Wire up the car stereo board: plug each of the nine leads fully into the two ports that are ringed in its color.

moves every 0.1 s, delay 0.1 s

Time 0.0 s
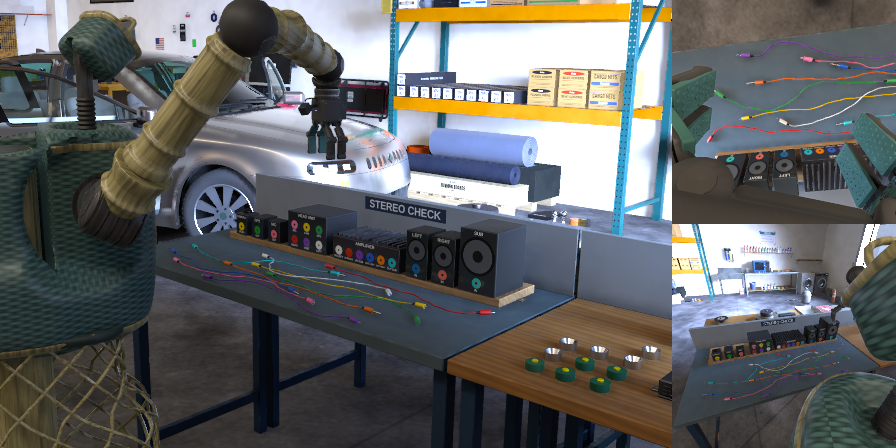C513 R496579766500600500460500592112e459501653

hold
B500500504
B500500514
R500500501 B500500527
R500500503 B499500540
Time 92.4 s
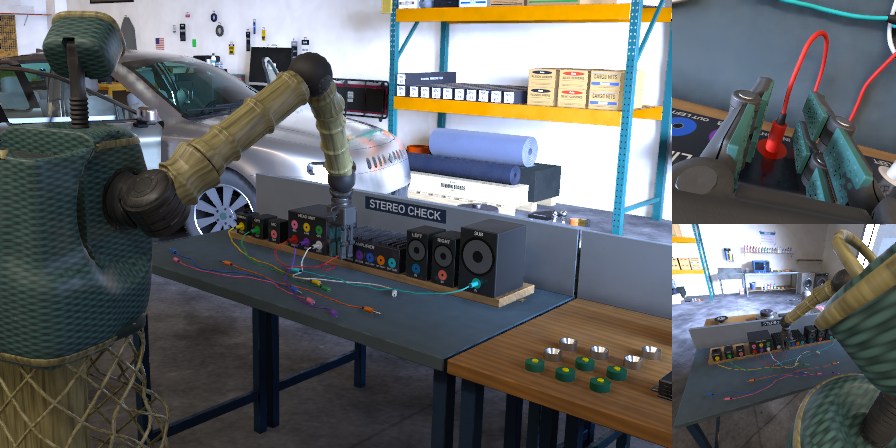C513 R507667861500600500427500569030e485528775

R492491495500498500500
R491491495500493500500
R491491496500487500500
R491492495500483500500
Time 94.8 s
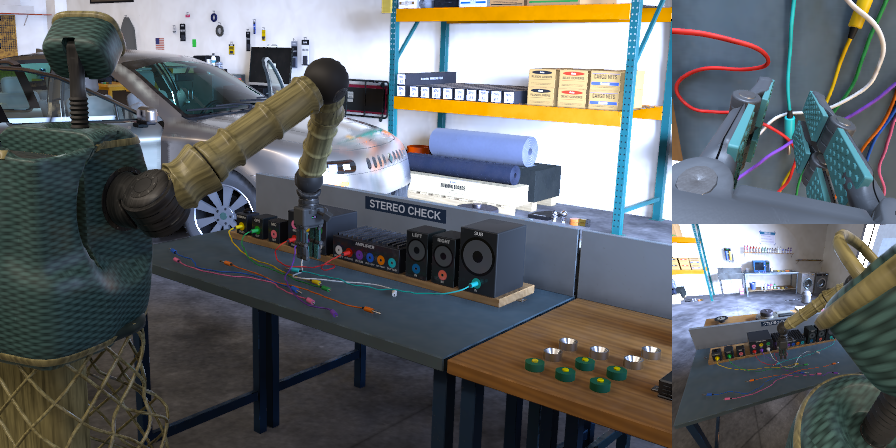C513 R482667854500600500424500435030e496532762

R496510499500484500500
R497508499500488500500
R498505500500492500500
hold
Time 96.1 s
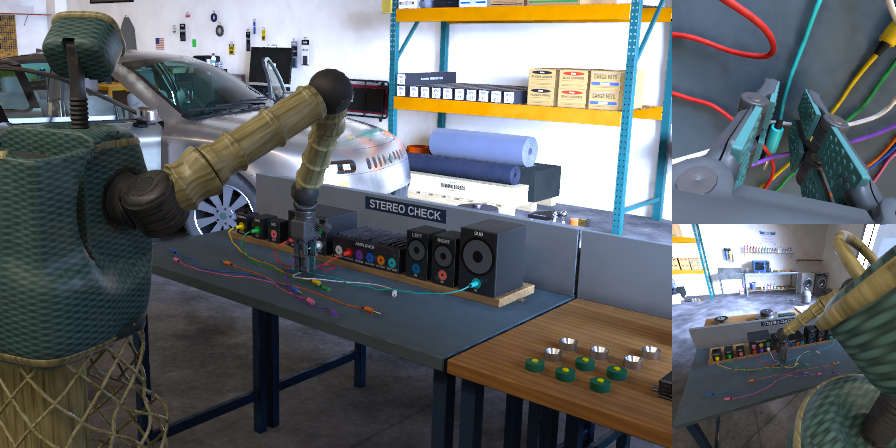C513 R479677853500600500442500419021e498539767

hold
hold
hold
R499501500500500500490
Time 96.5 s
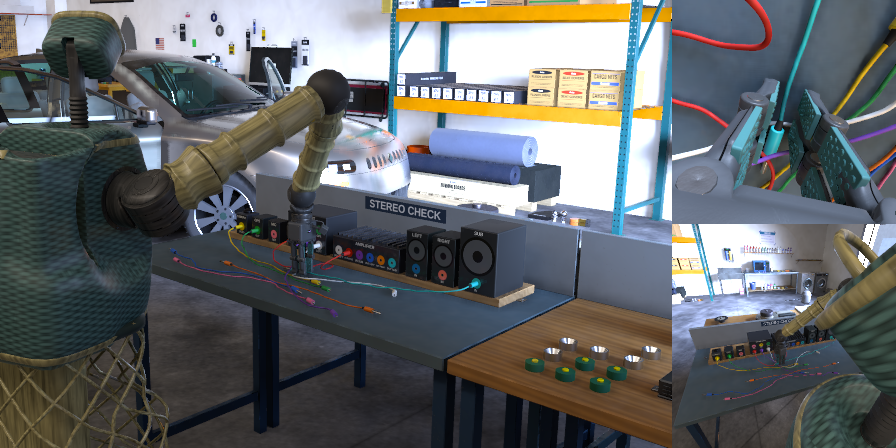C513 R477678855501600500442501419021e497539769

R499501501500500500490
R499501501500500500490
R500501500500500500494
R500501500500500500494
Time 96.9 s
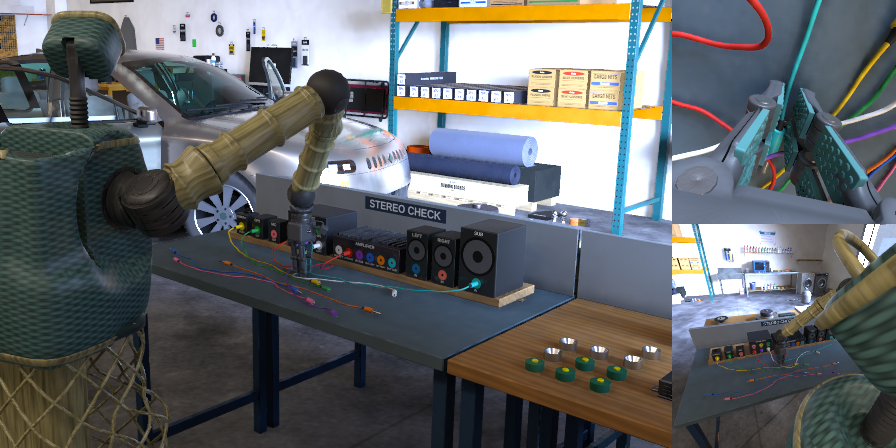C513 R477678855501600500442501419012e497539769

R500501500500500500494
hold
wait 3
R504501497
R510500493
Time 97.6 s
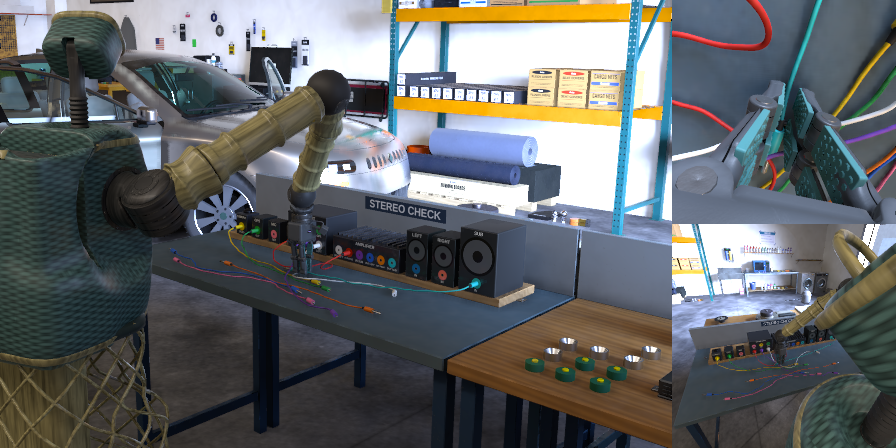C513 R477678855501600500442501419012e497539769

R519499486
R526496480
R523484481499503500500e511494471
R515471485499507500500
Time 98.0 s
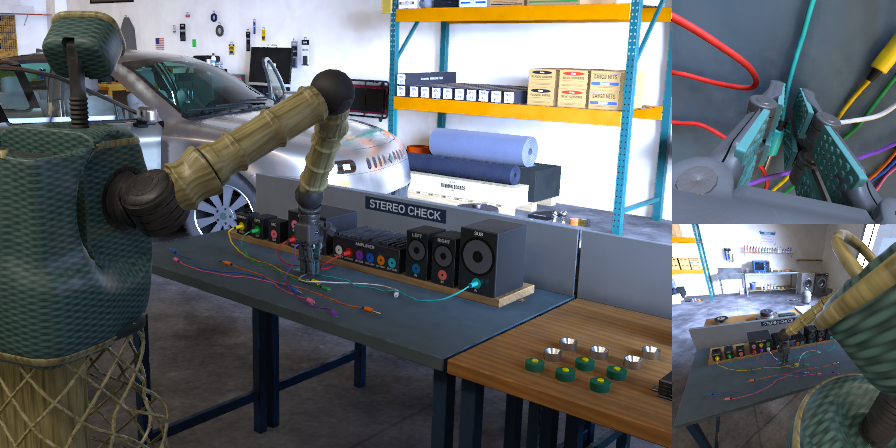C513 R485677849501600501442501419011e500538762

R510466488500512500500
R509468488500517500500
R512474483499519500500
R516482478499519500500e499486475
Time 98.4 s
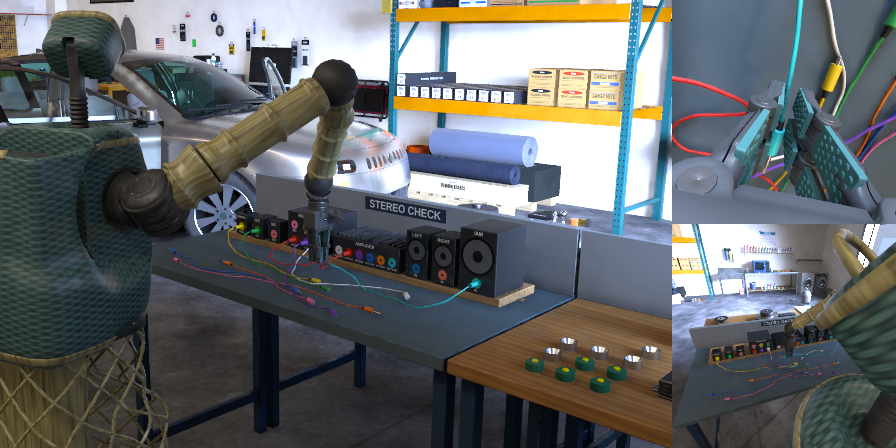C513 R490664843500600501428501430012e501531750

R519490474500519500500e502491474
R520497472500519500500e502493476
R519500472499519500500e501493478
R519500472499519500500e500494479
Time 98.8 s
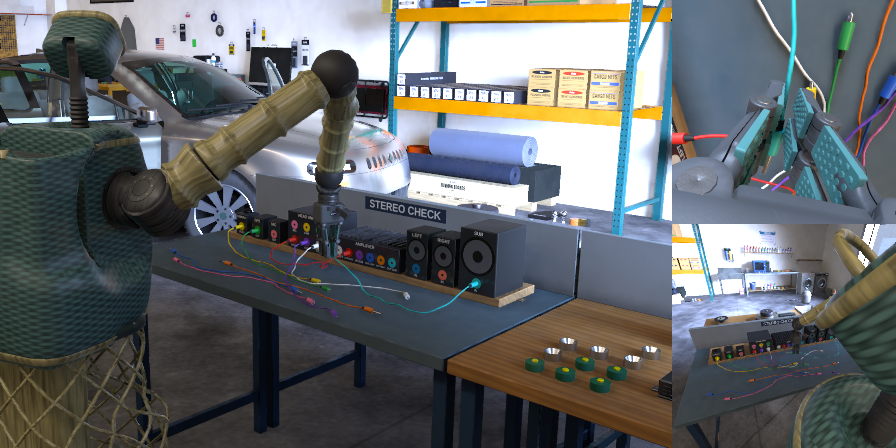C513 R499659832500600501411500454012e501526739

R519500472500519500500e499493479
R519500471500519499500e499493478
R519500470499519499500
R519500471499519500500
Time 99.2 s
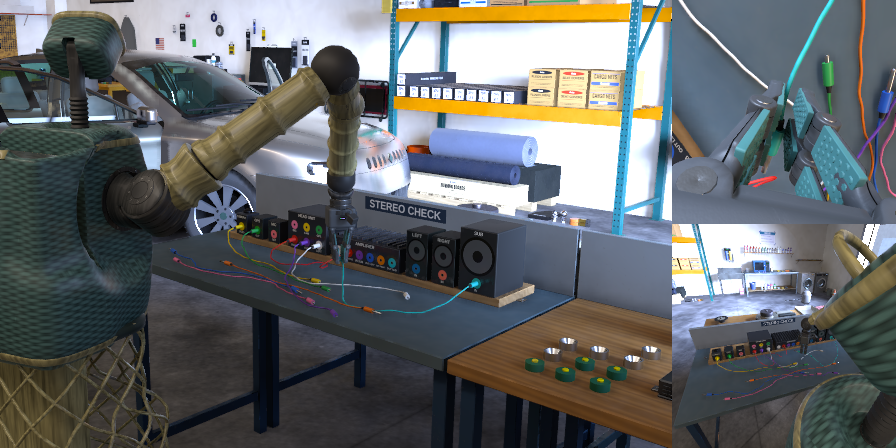C513 R507660820500600501402500482012e501523729

R519498472500519500500
R519497472500519500500
R519492479499518499500e497494484
R520489490499518499500e496495492
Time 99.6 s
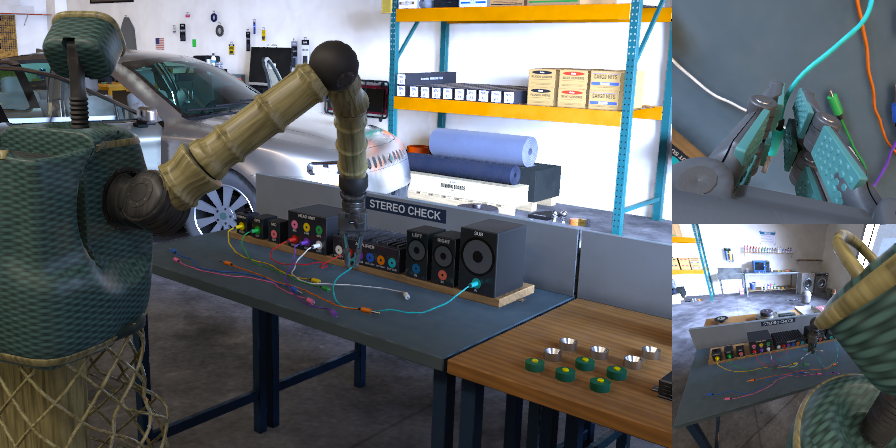C513 R516659807500600501401500511012e500521719

R520495507499519500500
R519503522500519500500
R518510529500519499500
R517515528500519499500
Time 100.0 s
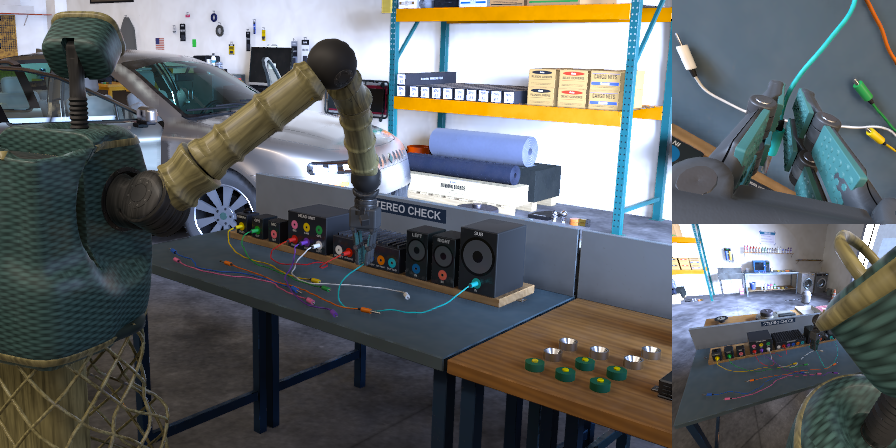C513 R525657808500600500408500539012e499520722

R515517525501518499500e503512533
R514517522501517499500e504513528
R510514515501513500500e502510522
R505510509501508500500e501506514
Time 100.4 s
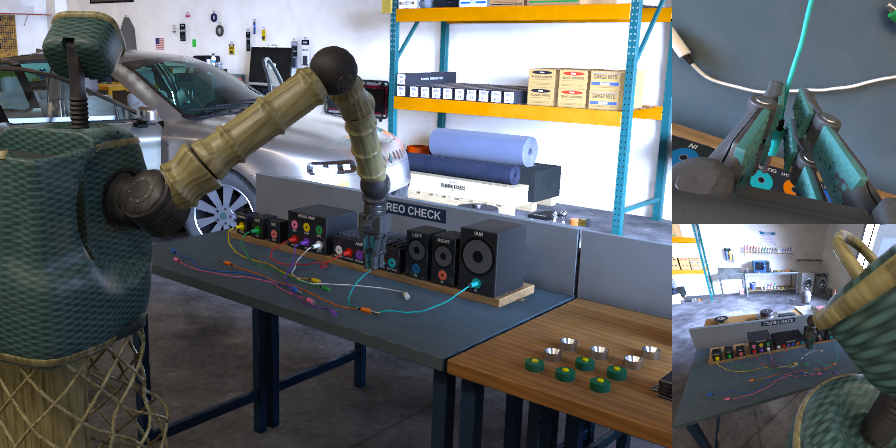C513 R532665819500600500422500563012e500525737

R501505503500504499500e500503506
Re500500502
hold
R500499500
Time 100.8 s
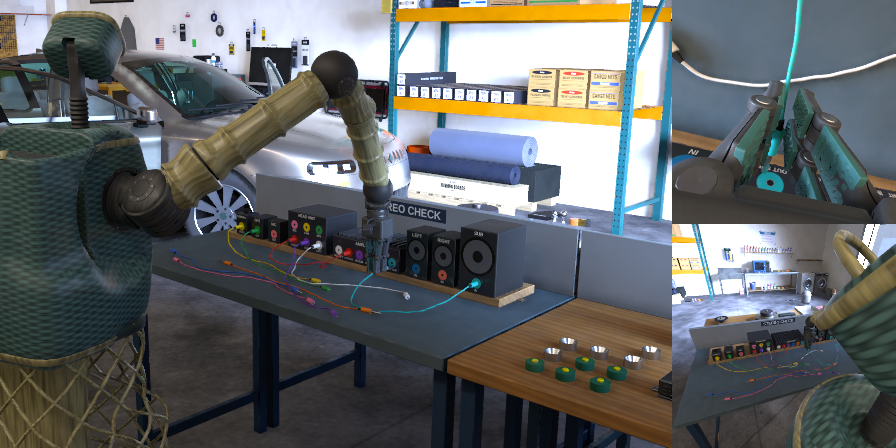C513 R533668822501600500427500569012e501527741

hold
R499498502
R497497504
R496497505501499500500
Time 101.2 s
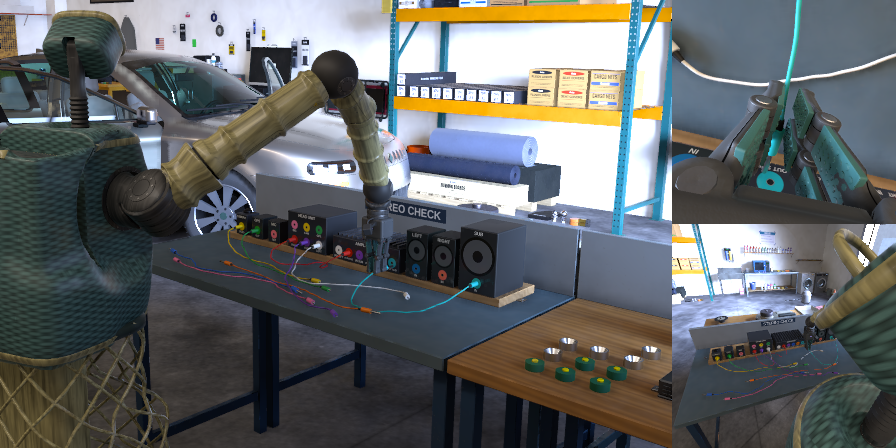C513 R533667822501600500427500569012e501527742

R497497504
R499497504
R501498504
R503500505
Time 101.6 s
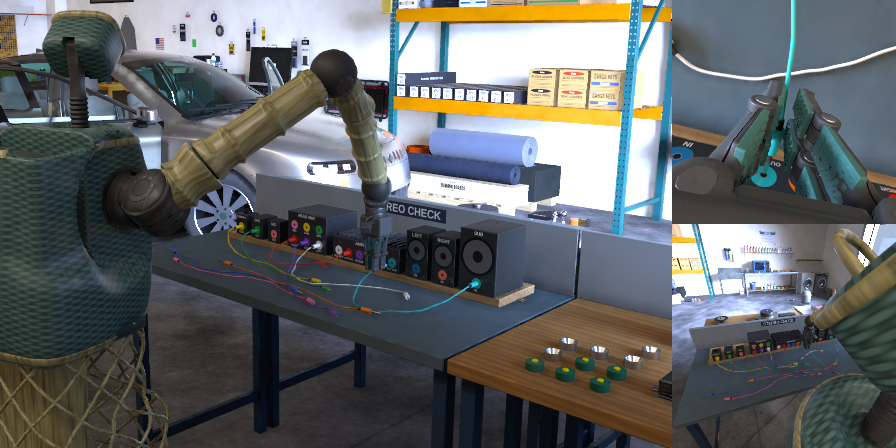C513 R533666824501600501427500568012e500526742

R503500505
R503500504
R503500504
R503499504
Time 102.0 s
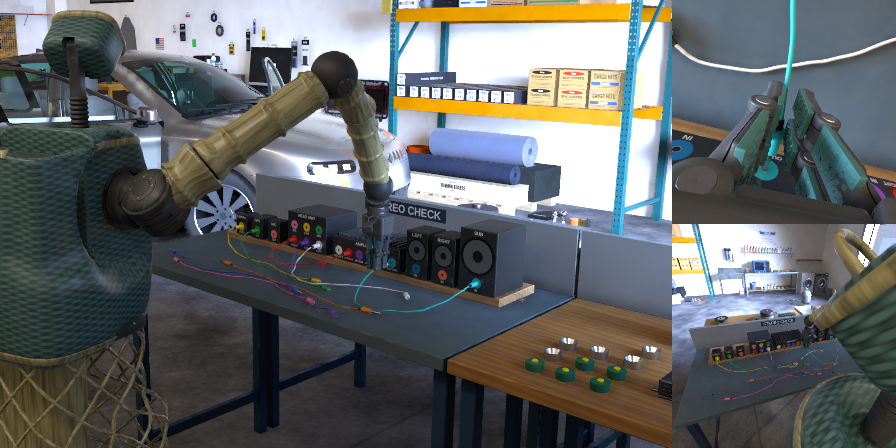C513 R534666826501600501427500568012e501527743

R503499504
R504499505
R504499505
R504500505
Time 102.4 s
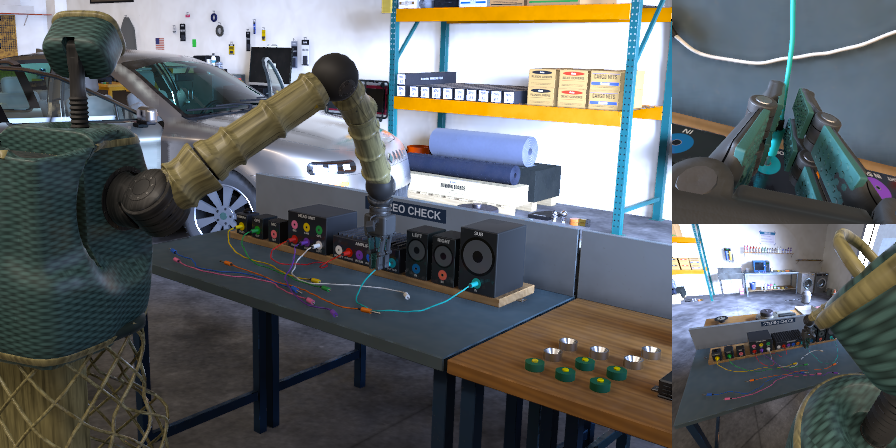C513 R536666827500600501427500568011e501528744

R504500505
R504500505
R505500505
R505500506
